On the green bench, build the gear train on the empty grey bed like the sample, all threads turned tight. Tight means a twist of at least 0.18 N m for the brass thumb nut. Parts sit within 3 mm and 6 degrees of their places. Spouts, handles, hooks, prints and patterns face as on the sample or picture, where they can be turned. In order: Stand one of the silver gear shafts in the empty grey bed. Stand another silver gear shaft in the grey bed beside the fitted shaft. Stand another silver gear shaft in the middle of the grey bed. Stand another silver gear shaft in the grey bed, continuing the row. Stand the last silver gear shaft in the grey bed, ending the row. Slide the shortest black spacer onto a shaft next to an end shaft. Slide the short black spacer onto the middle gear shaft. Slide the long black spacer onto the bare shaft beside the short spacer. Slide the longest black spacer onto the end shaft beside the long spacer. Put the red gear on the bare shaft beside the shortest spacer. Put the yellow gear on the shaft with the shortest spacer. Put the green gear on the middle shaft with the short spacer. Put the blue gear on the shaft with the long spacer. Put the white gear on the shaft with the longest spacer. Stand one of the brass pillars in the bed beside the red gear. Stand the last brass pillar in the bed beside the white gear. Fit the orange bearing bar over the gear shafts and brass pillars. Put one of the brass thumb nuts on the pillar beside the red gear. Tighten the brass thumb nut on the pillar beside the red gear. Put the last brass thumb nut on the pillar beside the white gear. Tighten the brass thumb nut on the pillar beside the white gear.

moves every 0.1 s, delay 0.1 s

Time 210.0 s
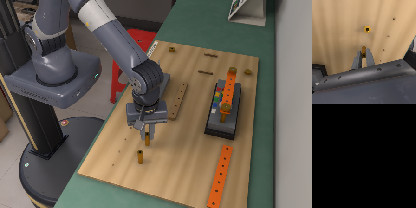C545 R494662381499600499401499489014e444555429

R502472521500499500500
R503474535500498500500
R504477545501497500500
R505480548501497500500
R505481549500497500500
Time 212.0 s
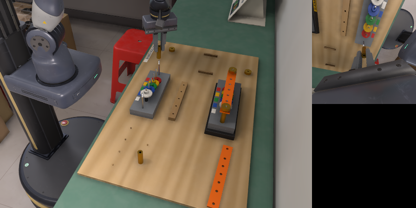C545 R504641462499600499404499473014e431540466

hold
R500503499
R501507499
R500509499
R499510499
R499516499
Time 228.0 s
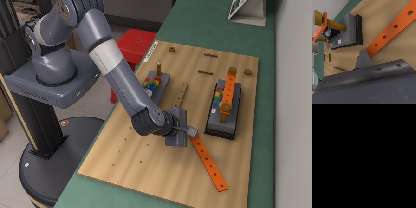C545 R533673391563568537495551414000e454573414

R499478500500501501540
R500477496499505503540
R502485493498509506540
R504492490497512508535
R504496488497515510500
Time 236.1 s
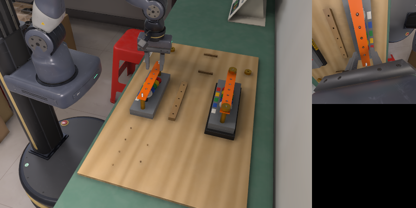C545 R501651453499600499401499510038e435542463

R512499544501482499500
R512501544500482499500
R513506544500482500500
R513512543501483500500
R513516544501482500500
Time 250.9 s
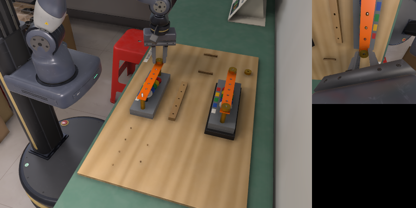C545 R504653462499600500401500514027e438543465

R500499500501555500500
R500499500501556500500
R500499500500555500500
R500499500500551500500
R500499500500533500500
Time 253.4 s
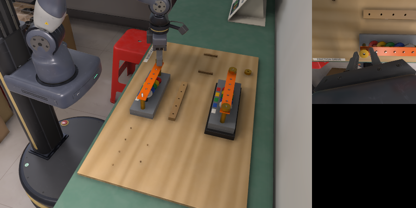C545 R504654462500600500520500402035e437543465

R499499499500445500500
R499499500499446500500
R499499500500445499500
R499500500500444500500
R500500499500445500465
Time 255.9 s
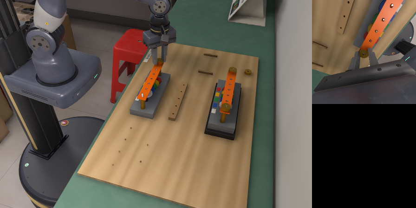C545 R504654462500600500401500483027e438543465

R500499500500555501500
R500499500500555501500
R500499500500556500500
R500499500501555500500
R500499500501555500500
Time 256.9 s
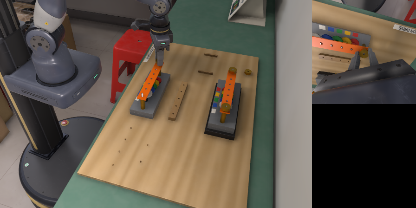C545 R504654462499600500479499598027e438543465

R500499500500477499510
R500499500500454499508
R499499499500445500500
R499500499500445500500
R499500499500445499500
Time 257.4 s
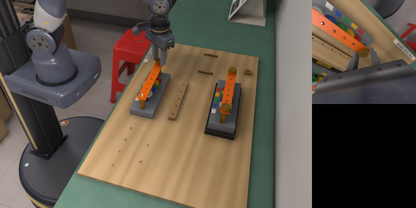C545 R504654462499600500425499566035e438543465

R499500500500444499500
R499499500500445500500
R499499499500445500500
R499499499500445500500
R499500500500445500500
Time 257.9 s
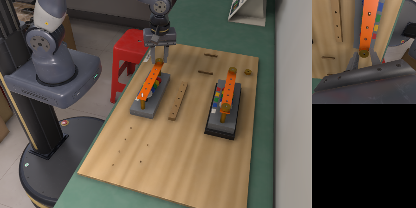C545 R504654462500600500405499468035e438543465

R500500500500445500500
R500500499500445499500
R499499499500444499500
R499499500500444500500
R499499500500445500500
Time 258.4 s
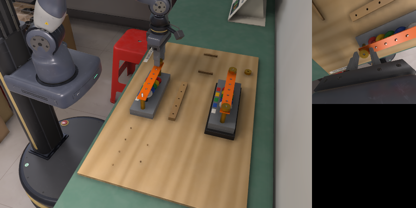C545 R504654462500600499480500402035e437543465

R499500500500445500500
R499500499500445499500
R500500500500445499500
R499499500500445500500
R499499500499445500500
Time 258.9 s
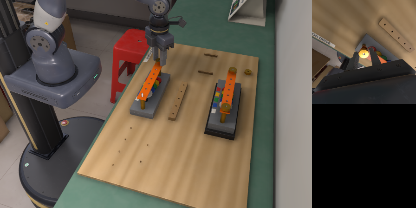C545 R505654462501600500574500433035e437543465

R499499499500445499500
R499500499500444499465
R500500499500445500500
R500500500500452500500
R500499500500490500500
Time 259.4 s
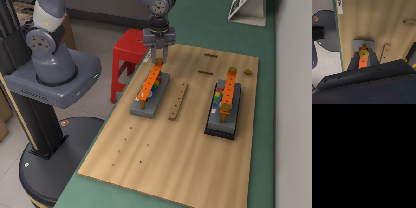C545 R504654462500600500596500528027e438543465

R500499500500532500500
R500499500500552500500
R500499500500556500500
R500499500500557500500
R500499500500557500500
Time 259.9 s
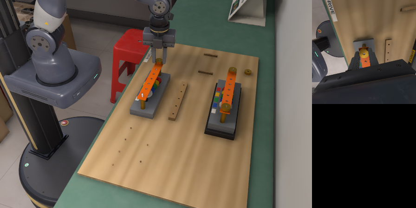C545 R504654462500600500589500455027e437543465

R500499500500556500500
R500499500500555500500
R500499500500556500500
R500499499500556500500
R500499499500555500500
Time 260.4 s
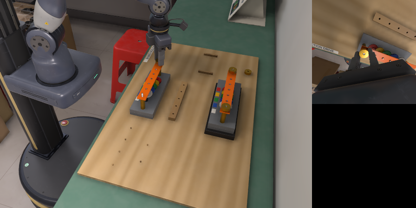C545 R504654462500600499516499401027e438543465

R500499499500555500500
R500499499500555500500
R500499499500556500500
R500499499500555500500
R500499499500556500500
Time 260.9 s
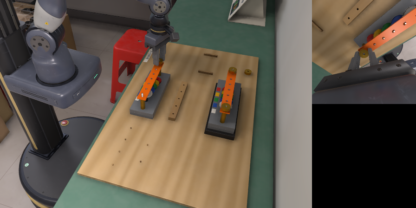C545 R504654462499600499423499436027e438543465

R500499499500555500500
R500499499500555500500
R500499499500556500500
R500499499500555500500
R500499500500555500500
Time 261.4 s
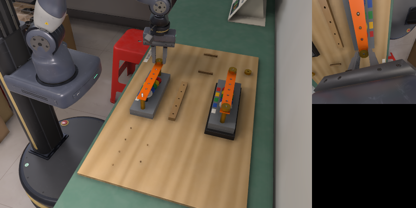C545 R504654462500600500406500534027e438543465

R500499500501555500500
R500499500501555500500
R499499499500551500500
R499499499500532500500
R499499500500512500500
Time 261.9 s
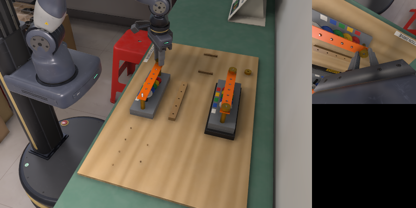C545 R504654462500600500475500597027e438543465

hold
hold
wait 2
R500499500500477500510
R500499500500454500508
R499499499500446500500
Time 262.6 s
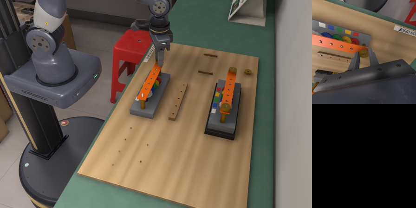C545 R505654462500600500457500590035e438543465

R499500499500445500500
R499500499500445500500
R499500500500445500500
R499499500500444500500
R499499499500445499500
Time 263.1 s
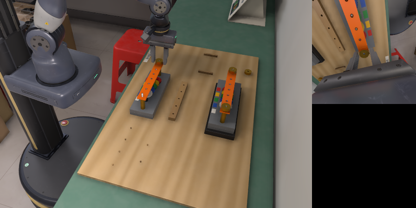C545 R504654462499600500400499509035e438543465

R500499499500445499500
R499500500500445500500
R499500500500446500500
R499499499500446500500
R499499499500445500500
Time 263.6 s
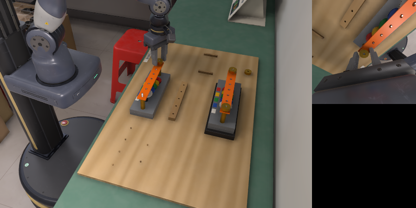C545 R504654462500600499450499413035e438543465

R500500500500445500500
R500500500500445500500
R499499500500444499500
R499499499500445499500
R499499499500445500500
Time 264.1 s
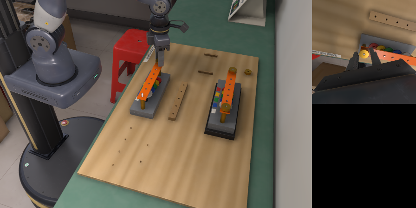C545 R504654462501600500549499413035e437543465

R500500500500444500500
R499500500500444500500
R499500500500445499500
R499499499500445499465
R499499499500445499500
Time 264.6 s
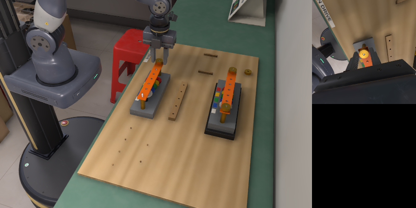C545 R504654462501600500599500488035e437543465

R500499499500452500500
R500500500500491500500
R500500500500532500500
R500500500500552500500
R500500500500555500500
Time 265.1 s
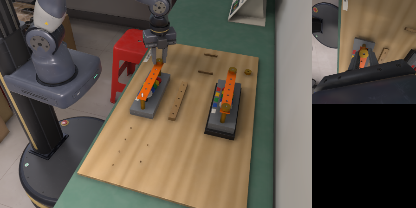C545 R504654462500600501600500505027e438543465

R500500499500556500500
R500500499500555500500
R500500499500556500500
R500500500500556500500
R500500500500556501500
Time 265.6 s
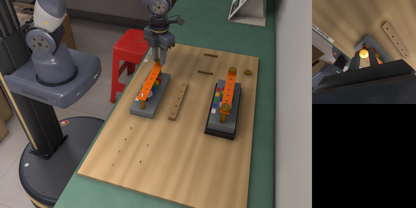C545 R504654462501600499546499411027e437543465

R500500500500556501500
R500500499500555500500
R500500499500555499500
R500500499500556500500
R499500500501555500500
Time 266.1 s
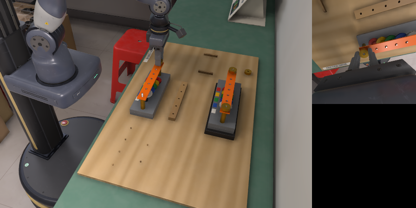C545 R504654462500600499456499410027e438543465

R499500500500556500500
R499500500500555500500
R499499500500555500500
R500499500500555500500
R500499500500555500500
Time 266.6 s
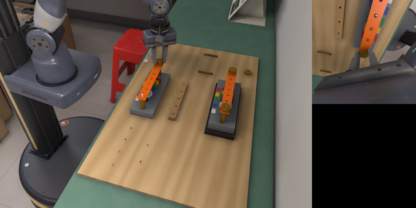C545 R504654462499600500400499493026e438543465

R500499500500555500500
R500499500501556500500
R500499500501556500500
R500499500500555500500
R500499500500551501500
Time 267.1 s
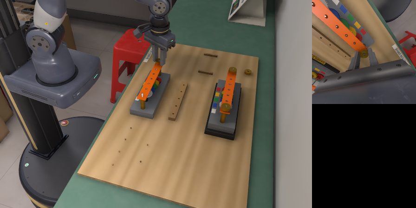C545 R504654462500600500444500583026e438543465

R500499500500532500500
R500499500500512500500
hold
hold
R500499500501477499510
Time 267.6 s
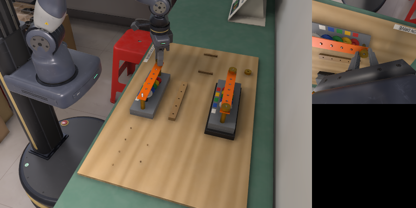C545 R504654462499600500479500598026e438543465

R500499500501454499508
R499500499500446500500
R499500499499445500500
R499500499500444500500
R499499500500444500500
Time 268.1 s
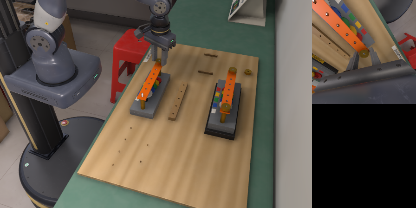C545 R504654462499600500412500548034e438543465

R499499500500446499500
R499499500500445499500
R499500499500444500500
R500500499500444500500
R500500500500445500500
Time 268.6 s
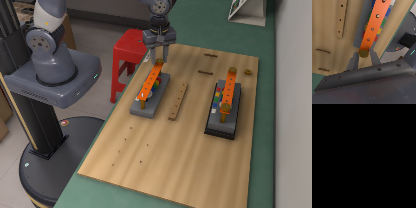C545 R504654462500600499419499441034e438543465

R499499500500445500500
R499499500500444500500
R499499499500444499500
R499500499500445499500
R499500499500445500465
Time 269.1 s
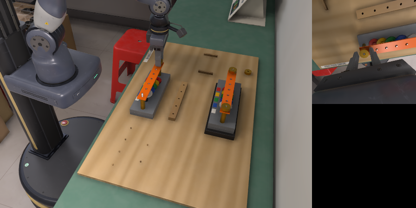C545 R504654462500600499500499400034e437543465

R500500500500446500500
R500499500500452500500
R500499499500490500500
R500499499500532500500
R500499499500551500500
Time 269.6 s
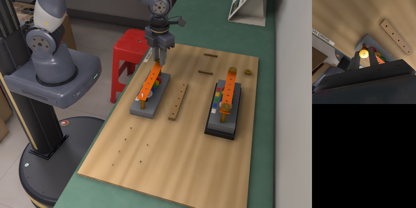C545 R504654462500600500554500416027e438543465

R499499499500555500500
R499499499500555500500
R499499499500555500500
R499499500500555500500
R499499500500555501500
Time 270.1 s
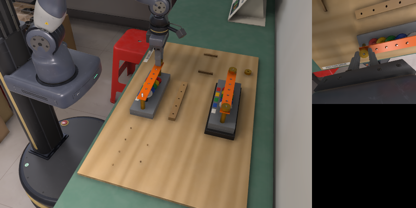C545 R504654462500600500457500410027e438543465

R499499500500554501500
R499499500500555500500
R500499499500554500500
R500499499500555500500
R499499500500555500500
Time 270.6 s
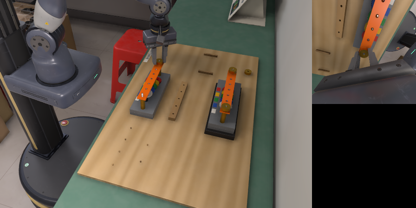C545 R504654462499600500401499489027e438543465

R499499500500551500500
R500500500500533500500
R499500499500513500500
hold
hold
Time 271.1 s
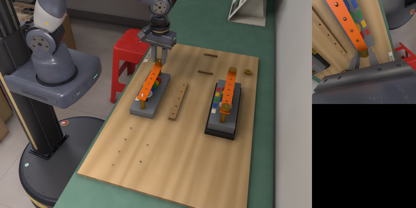C545 R504654462500600500412500547027e438543465

R499500499500515500500
R499500500500527500500
R500500500500521500500
hold
hold
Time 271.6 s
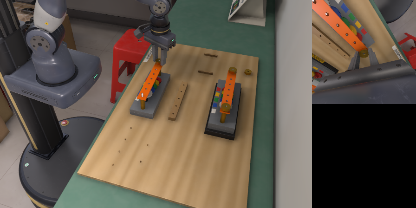C545 R504654462500600500427500568027e438543465

hold
R499499499500500500511
hold
hold
hold
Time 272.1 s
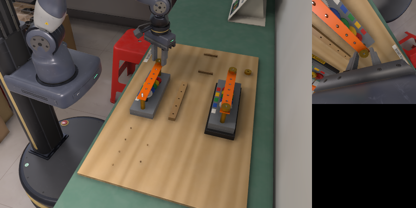C545 R504654462499600500427500568038e438543465

R501495500500499500500
R503486500500498500500
R509483501499493501500
R516488502498487502500
R523495502497484502500
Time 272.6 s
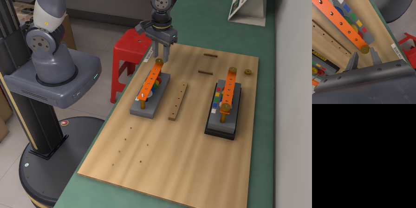C545 R507649462498600499422500563038e439543466

R525499502497482502500
R526501502497481502500
R527503502497481501500
R527505502497482500500
R527505502496482500500
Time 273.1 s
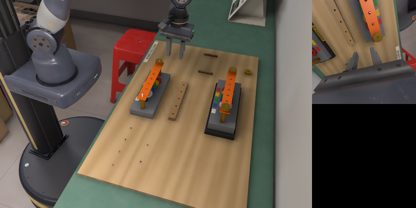C545 R522649463496600492405499533038e451550468

R526505502496481501500
R527506502496481500500
R527506501496482499500
R527506501496482499500
R527506502496481500500
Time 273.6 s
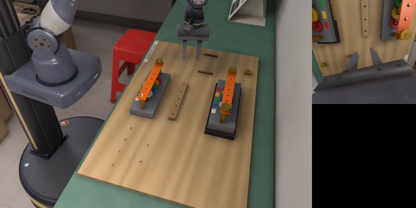C545 R537653464500599484400499498038e462558470

R527506502496481499500
R527506502497481498500
R528507502497481498500
R528507503496482498500
R528506503496482498500
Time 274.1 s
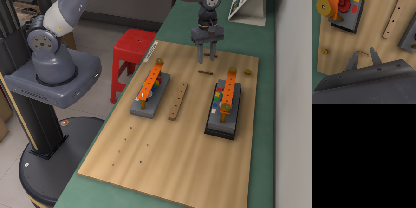C545 R553657466508597478407499463038e471567473

R527506503497481498500
R527506502497481497500
R528506502497482497500
R528506503497482497500
R527507503497482496500
